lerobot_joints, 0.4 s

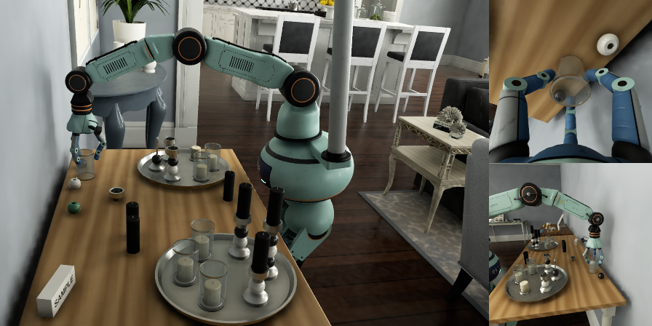R joints 4 61 49 0 63 -10, 660 -49 75, 0 0 -100, 99 11 0, 55, tips 0 -35 147, 30 18 147, -31 18 147. Torso joints 280. Base. Camera 488 1328 650, -24 -89 -39, -97 22 9
{"j1.pos": 4.0, "j2.pos": 60.6, "j3.pos": 48.9, "j4.pos": 0.3, "j5.pos": 63.1, "j6.pos": -10.1, "grip.pos": 38, "thumb_x.pos": 0.0, "thumb_y.pos": -35.0, "thumb_z.pos": 147.2, "index_x.pos": 30.1, "index_y.pos": 17.8, "index_z.pos": 147.2, "middle_x.pos": -30.8, "middle_y.pos": 18.3, "middle_z.pos": 147.3, "t1.pos": 279.9, "forward.pos": 0.0, "left.pos": 0.0, "turn_left.pos": 0.0}

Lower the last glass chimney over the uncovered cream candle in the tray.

{"j1.pos": 4.0, "j2.pos": 60.5, "j3.pos": 48.9, "j4.pos": 0.3, "j5.pos": 63.1, "j6.pos": -10.1, "grip.pos": 26, "thumb_x.pos": 0.0, "thumb_y.pos": -19.4, "thumb_z.pos": 141.6, "index_x.pos": 10.4, "index_y.pos": 6.0, "index_z.pos": 139.4, "middle_x.pos": -11.5, "middle_y.pos": 6.1, "middle_z.pos": 139.0, "t1.pos": 279.9, "forward.pos": -0.2, "left.pos": 0.2, "turn_left.pos": 0.0}
